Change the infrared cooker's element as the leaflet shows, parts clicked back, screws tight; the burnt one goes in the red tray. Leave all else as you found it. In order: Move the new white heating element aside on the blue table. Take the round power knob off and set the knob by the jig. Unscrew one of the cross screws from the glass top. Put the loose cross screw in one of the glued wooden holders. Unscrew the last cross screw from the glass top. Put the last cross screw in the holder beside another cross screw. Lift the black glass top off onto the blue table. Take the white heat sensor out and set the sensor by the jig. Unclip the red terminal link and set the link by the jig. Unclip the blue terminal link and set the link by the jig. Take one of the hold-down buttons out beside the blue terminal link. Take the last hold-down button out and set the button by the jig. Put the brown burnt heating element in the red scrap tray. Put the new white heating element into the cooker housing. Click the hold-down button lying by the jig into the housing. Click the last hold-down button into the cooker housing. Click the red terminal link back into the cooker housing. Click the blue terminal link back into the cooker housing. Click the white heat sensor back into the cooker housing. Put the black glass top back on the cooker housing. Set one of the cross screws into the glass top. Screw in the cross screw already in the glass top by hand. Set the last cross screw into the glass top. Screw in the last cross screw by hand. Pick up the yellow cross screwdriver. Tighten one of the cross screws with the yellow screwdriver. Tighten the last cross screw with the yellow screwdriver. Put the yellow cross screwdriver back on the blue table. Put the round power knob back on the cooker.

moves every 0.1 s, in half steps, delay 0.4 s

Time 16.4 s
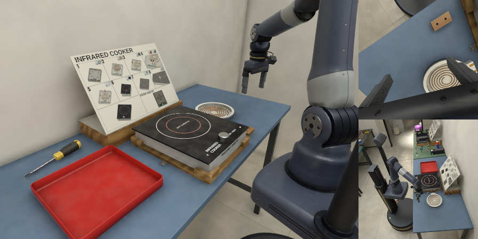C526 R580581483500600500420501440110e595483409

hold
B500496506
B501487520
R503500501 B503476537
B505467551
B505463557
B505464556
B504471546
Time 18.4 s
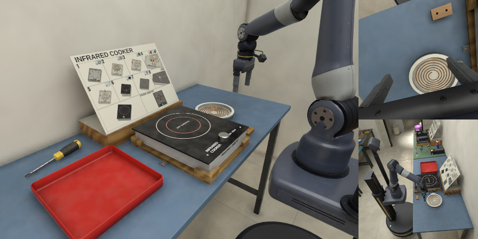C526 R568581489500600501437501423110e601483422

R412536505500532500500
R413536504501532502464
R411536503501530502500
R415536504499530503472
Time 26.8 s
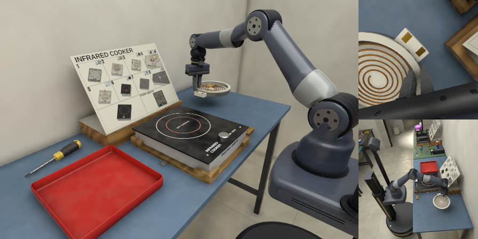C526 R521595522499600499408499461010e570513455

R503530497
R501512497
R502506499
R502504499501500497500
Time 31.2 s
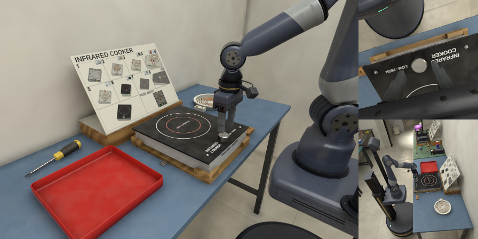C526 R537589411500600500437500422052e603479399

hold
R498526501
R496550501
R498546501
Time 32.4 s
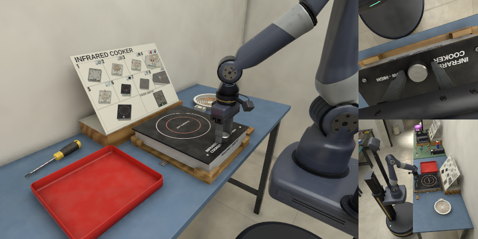C526 R536599412500600500437500422052e595480401

R500498500500500500460
R500498500500500500460
hold
hold
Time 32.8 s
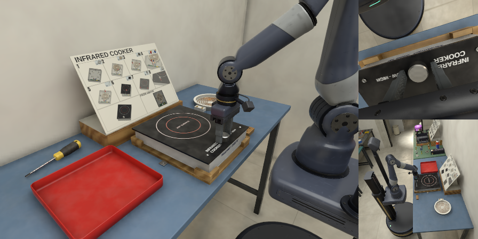C526 R536599412500600500437500422045e594480401

R501496502
R501492502
R501490502
hold
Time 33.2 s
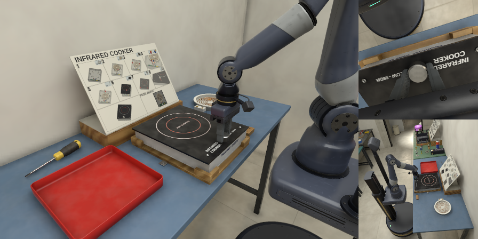C526 R536599412500600500437500422035e594480401

R502498499
hold
hold
hold
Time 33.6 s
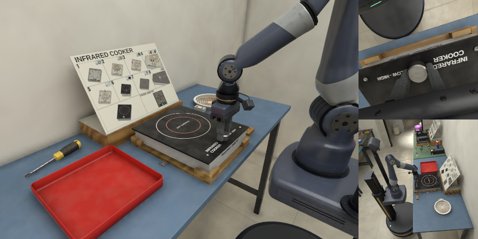C526 R536598412500600500437500422035e595480401

R501488502
R497476499
R482468481
R463468461
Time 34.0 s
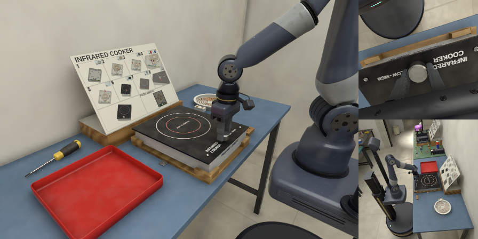C526 R536598412500600500437500422035e595480400

R445478442
R434494432
R428500427
R427500426
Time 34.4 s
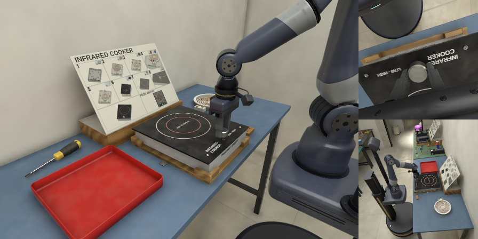C526 R533592409500600500437500422035e597480400

R430500427
R431502429
R435508433
R443520443
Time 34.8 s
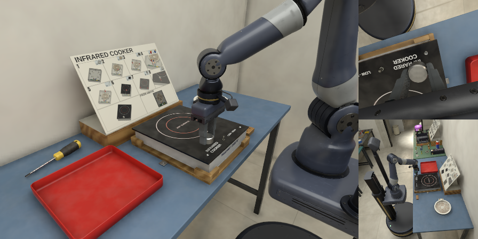C526 R518591394500600501437501422035e588482397

R464548463
R482574481
R493592494
R500594500
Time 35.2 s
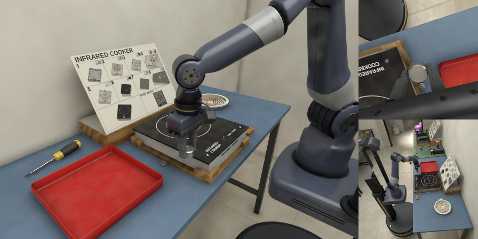C526 R503592379500600500437501422035e574487391

R503570503
R503540503
R503520501
R503510501500500500517
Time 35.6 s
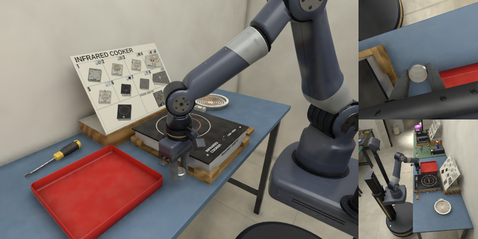C526 R499609374500600500437500422035e563494387

hold
hold
hold
hold
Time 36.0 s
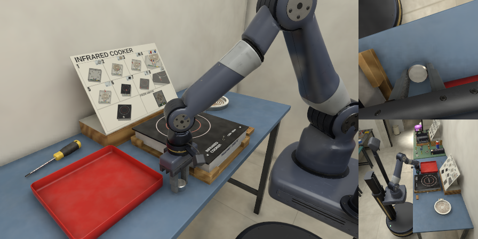C526 R499618375500600500437500422035e557499386

hold
hold
hold
R502498499
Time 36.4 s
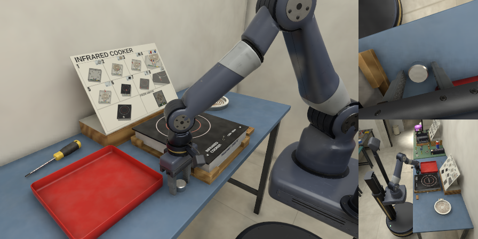C526 R499618375500600500437500422052e557499386

hold
hold
R503498501
hold
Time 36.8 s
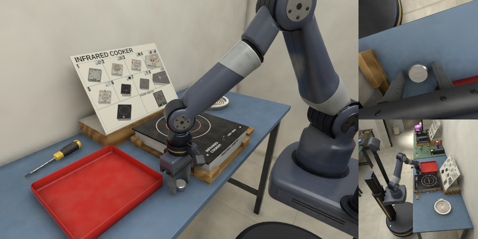C526 R499618375500600500437500422052e557499386

R503492501500508500500
R503460501500548500500
R503426501501590502500
R503410501501608502500
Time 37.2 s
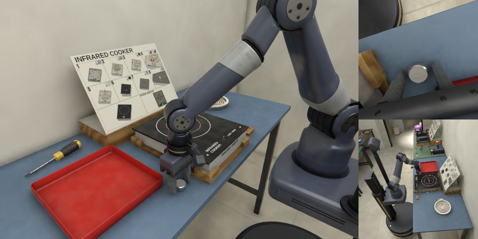C526 R499618375500600500437500422052e557499386

R505412502500612500493
R518428512499614498500
R536448525499614498480
R553472537502614499500
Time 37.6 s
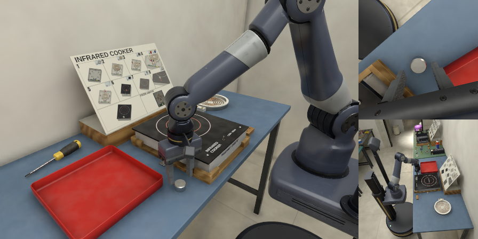C526 R499607375499600500409499458052e562495387

R568490546502612499480
R576496551500614500500
R571498549500606500500
R547500531501566497500
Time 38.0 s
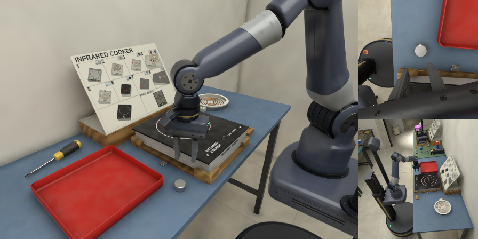C526 R504594378500600500409500541031e572488390

R517500510501522497500
hold
R500498500500500500500
R500500500
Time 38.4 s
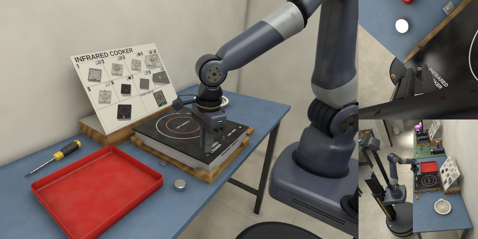C526 R519593388500600500465500594016e585483394

R500514500
R502526499
R502526499
R500520500
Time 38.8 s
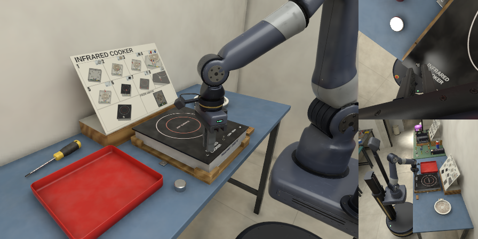C526 R520593389500600500469500595016e586482395

R500514500
R503508501
R503504501
hold
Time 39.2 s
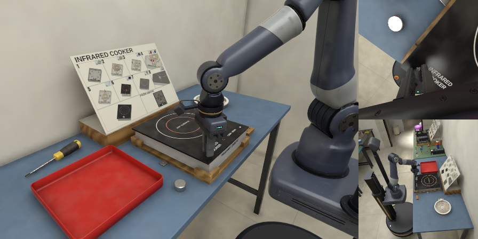C526 R520598388501600500469500595016e583483394

R501500502500500500484
hold
hold
hold
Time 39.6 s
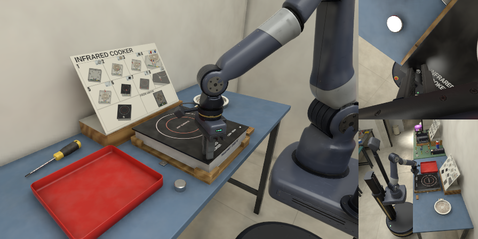C526 R520600388500600500469500595016e582484394

hold
hold
R503500501500450500500
R503500501500400500500
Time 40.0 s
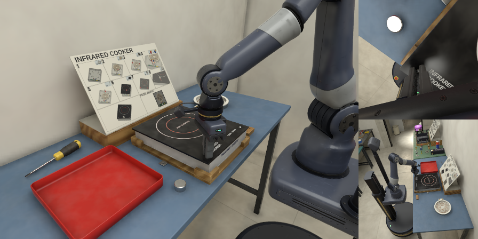C526 R520600388500600500469500595008e582484394

R503500501498384501500
R503500501498382501500
R501500502498382501500
R501500502500380500500
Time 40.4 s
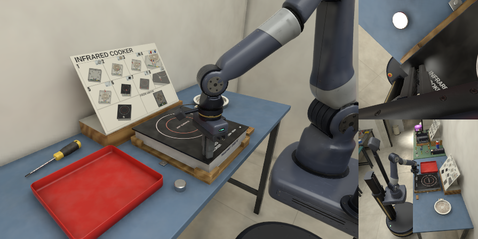C526 R520600388500600500446500584008e582484394

R501500502500382500500
R501500502498382501500
R501500502498382501500
R501500502498382501500
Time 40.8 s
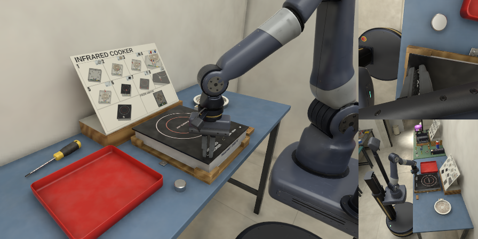C526 R520600388500600500401500511008e582484394

R500500500501382502500
R500500500499380503500
R500500500498382501500
R500500500498382501500
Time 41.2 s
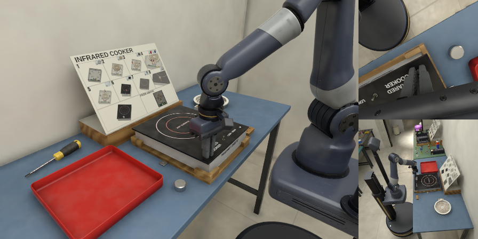C526 R520600388500600500430500429008e582484394

R500500500500382500500
R500500500498382501500
R500500500498382501500
R500500500498382501500
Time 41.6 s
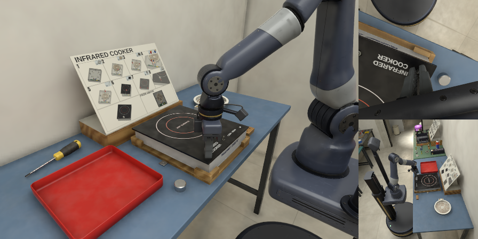C526 R520599388500600500512500401008e582484394

R500500500499382503500
R500500500499380503500
R502500499498382501500
R502500499498382501500
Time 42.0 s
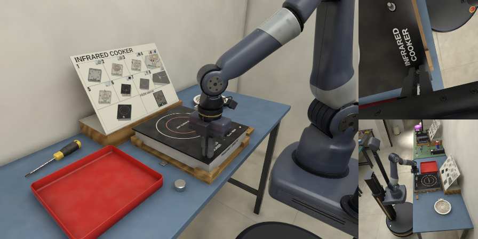C526 R520599388501600500585499447008e582484394

R502500499498380501500
R502500499498382501500
R502500499498382501500
R502500499498390501510
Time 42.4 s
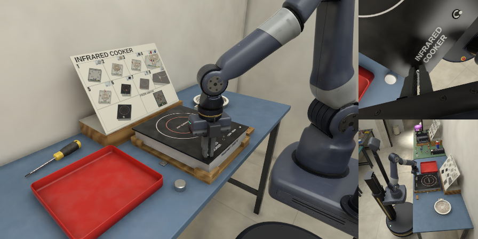C526 R520599388500600500594500533008e582484394

R502500499498430501507
hold
hold
R501498502500508500500
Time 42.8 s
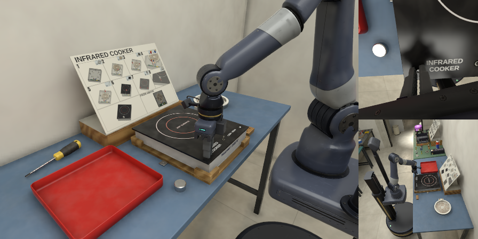C526 R520599388501600500534500594008e582484394

R501498502500550500500
R501498502500594500500
R503498501502614499500
R503498501502618499500
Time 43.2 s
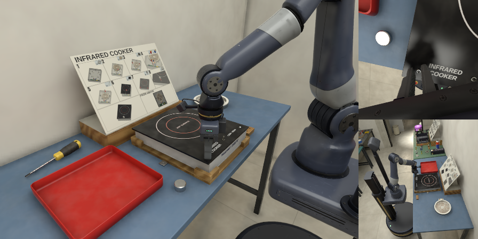C526 R520600388501600500515500599015e582484394

R503498501500618500500
R501500502500618500500
R501500502502618499500
R501500502502618499500
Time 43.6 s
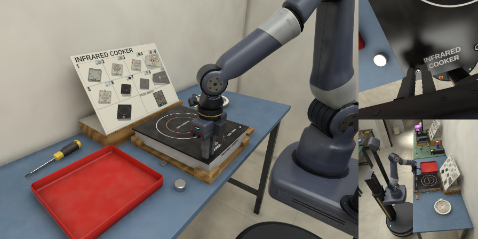C526 R520599388501600500575499567015e582484394

R502498499500620500500
R502498499500618500500
R503498501500618500500
R501500502500620500500
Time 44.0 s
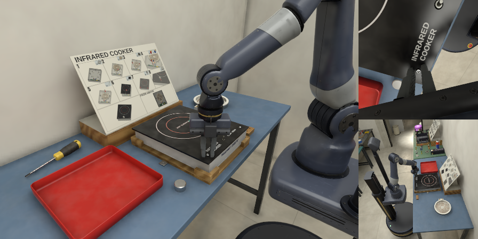C526 R520599388500600500599500484015e582484394

R501500502500620500500
R501500502500620500500
R503498501500618500500
R503498501500616500500
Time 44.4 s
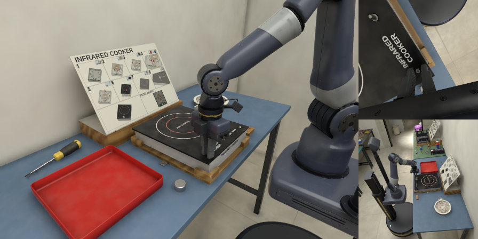C526 R520599388500600500549500413015e582484394

R503500501500618500500
R503500501499618498500
R502498499499618498500
R500498500502620499500
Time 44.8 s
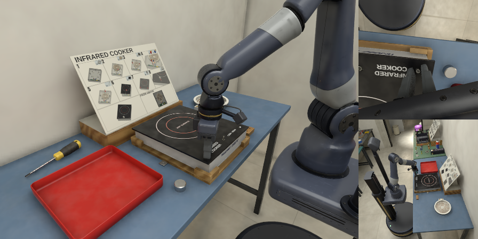C526 R520599388499600500462500408015e583484394

R501500502502618499500
R501500502500616500500
R503498501500618500500
R503498501500620500500
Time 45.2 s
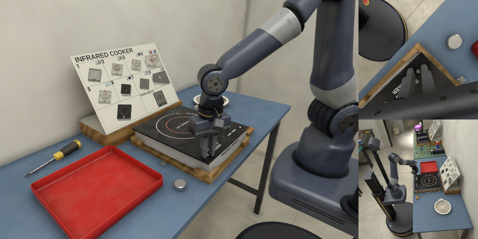C526 R520599388500600500404500472015e582484394

R503500501500618500500
R501500502502610499485
R501500502502570499500
hold
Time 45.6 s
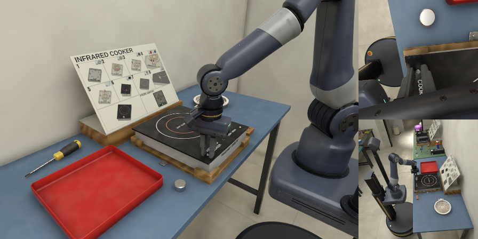C526 R520599388500600500418500557015e582484394

hold
hold
hold
R500498500499450503500
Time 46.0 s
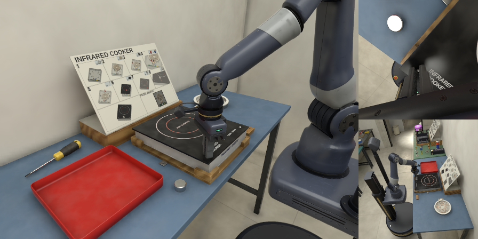C526 R520599388501600500469500595008e582484394

R500498500499400503500
R500498500498382501500
R500498500500384500500
R500498500498382501500
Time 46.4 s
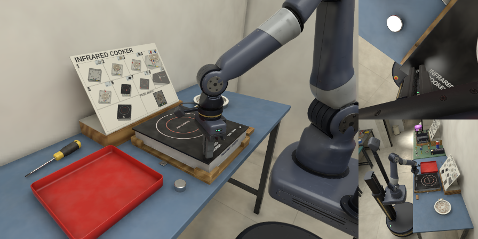C526 R520599388501600500465500594008e582484394

R500498500498382501500
R500498500498382501500
R500498500498382501500
R500498500498382501500
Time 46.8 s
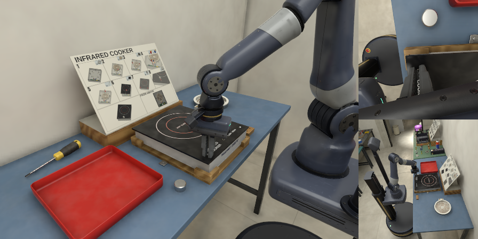C526 R520599388500600501405500532008e582484394

R500498500498382501500
R500498500498382501500
R500498500498382501500
R500498500498382501500
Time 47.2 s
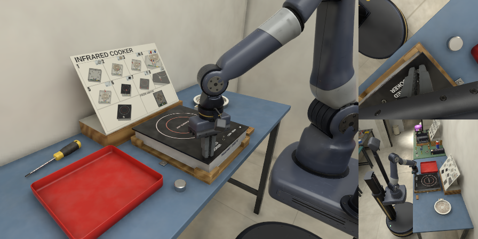C526 R520599388500600500416500446008e582484394

R500498500498382501500
R500498500498380501500
R500498500498380501500
R500498500498382501500
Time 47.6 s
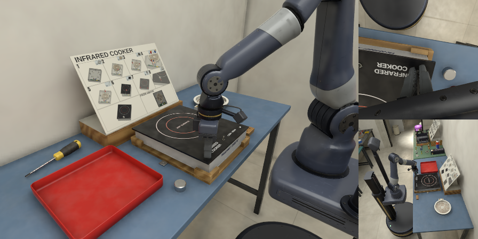C526 R520599388500600500489500401008e582484394

R500498500498382501500
R500498500498382501500
R502498499498382501500
R502498499498382501500
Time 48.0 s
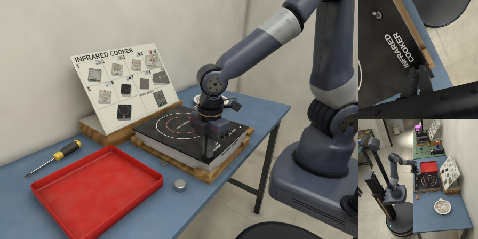C526 R520599388501600500571500430008e582484394

R502498499498382501500
R500498500498380501500
R500498500498382501500
R500498500498382501500
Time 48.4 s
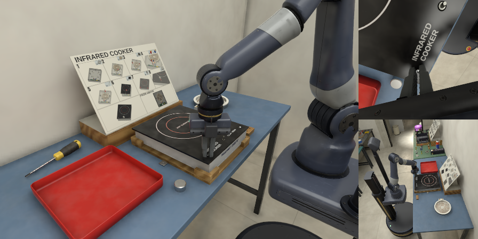C526 R520599388501600500599499511008e582484394

R500498500498390501510
R500498500498432501507
R503500501498476501500
hold
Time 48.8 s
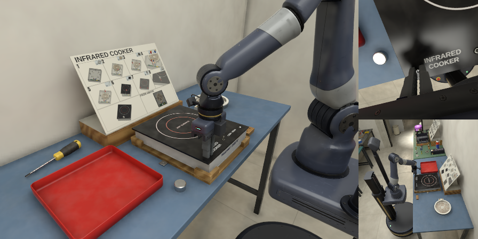C526 R520599388501600501553499585008e582484394

R503498501500508500500
R503498501500550500500
R501500502500596500500
R501500502500616500500
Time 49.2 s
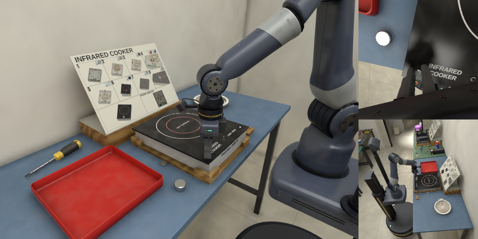C526 R520599388500600500513500599015e582484394

R503498501502618499500
R503498501502618499500
R500500500500618500500
R501500502500618500500
